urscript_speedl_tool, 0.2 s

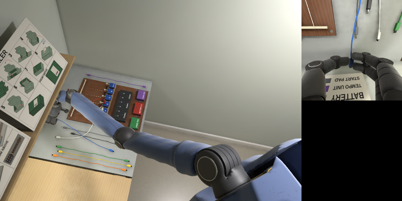R -472 1488 780, -21 98 -5, -23 -10 -97, 4, tips 0 -16 158, 15 8 161, -15 13 160. Base. Camera 1557, 10 83 55, 99 -12 0

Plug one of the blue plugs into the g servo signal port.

speedl(in_tool([0.018, -0.076, 0.147, 0.29, 0.33, 0.44]), a=5)
rq_move(255)
set_thumb([0.000, 0.000, 0.000])
set_index([0.000, 0.000, 0.000])
set_middle([0.000, 0.000, 0.000])
set_base([0.000, 0.000, 0.00])
